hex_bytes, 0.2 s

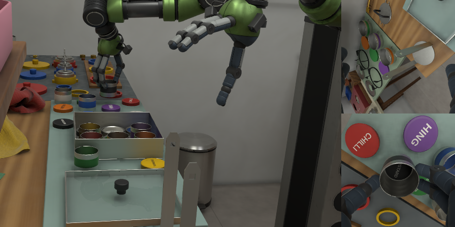R -169 369 1476, -1 100 0, -55 0 -83, 44, tips 0 -30 145, 12 30 147, -12 31 146. L 66 170 791, -54 72 -43, 57 69 44, 126, tips 0 75 145, 12 -74 147, -12 -74 147. Base. Camera 457, 2 30 95, 100 -7 0

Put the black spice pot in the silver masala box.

89592376A7FA800641C46800800800800800800800800800800800800800800800000800800800800800800800800800800800800
